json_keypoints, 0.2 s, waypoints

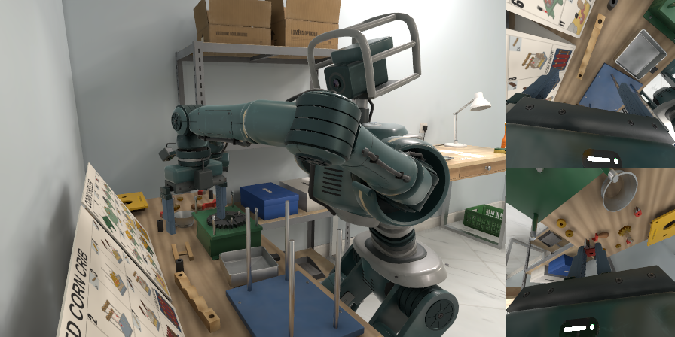R 410 -350 159, 9 -51 -86, 99 -4 13, 18. L 460 128 201, 0 -1 -100, -87 -50 0, 110. Base. Camera 455 783 455, -17 -96 -22, -98 18 -2
{"right": {"points": [399.6, -288.8, 262.1, 391.8, -349.0, 156.8, 429.1, -350.4, 161.6]}, "left": {"points": [459.8, 129.2, 321.4, 403.6, 96.2, 201.5, 516.4, 160.7, 201.3]}, "base": [0.0, 0.0, 0.000]}

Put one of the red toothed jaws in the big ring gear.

{"right": {"points": [386.8, -240.0, 261.3, 388.6, -299.4, 156.6, 408.9, -298.0, 158.1]}, "left": {"points": [459.7, 129.5, 321.5, 403.4, 96.5, 201.6, 516.3, 161.0, 201.3]}, "base": [0.0, 0.1, 0.000]}
